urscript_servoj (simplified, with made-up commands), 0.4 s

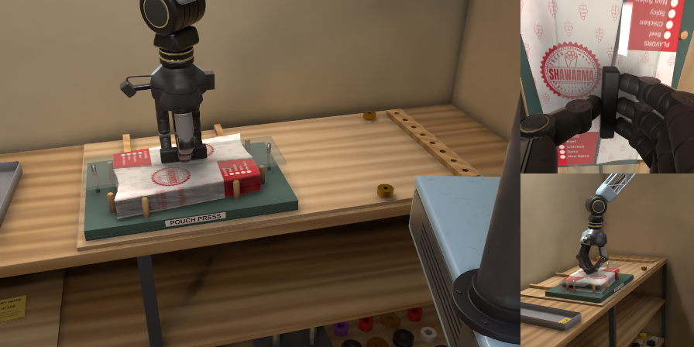R joints -51 44 3 92 -7 40 42, 517 593 105, 8 3 -100, 95 29 9, 12, tips 0 -17 174, 30 19 177, 0 19 178, -30 19 177. Torso joints 569. Camera -432 396 582, 87 4 -49, 4 -100 -1
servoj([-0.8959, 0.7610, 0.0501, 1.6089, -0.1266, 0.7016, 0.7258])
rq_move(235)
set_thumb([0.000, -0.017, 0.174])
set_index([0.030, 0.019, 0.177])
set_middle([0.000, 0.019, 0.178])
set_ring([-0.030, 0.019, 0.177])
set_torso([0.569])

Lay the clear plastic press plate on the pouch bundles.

servoj([-0.8955, 0.7606, 0.0499, 1.6087, -0.1268, 0.7027, 0.7252])
rq_move(227)
set_thumb([0.000, -0.019, 0.174])
set_index([0.030, 0.022, 0.178])
set_middle([0.000, 0.022, 0.178])
set_ring([-0.030, 0.021, 0.178])
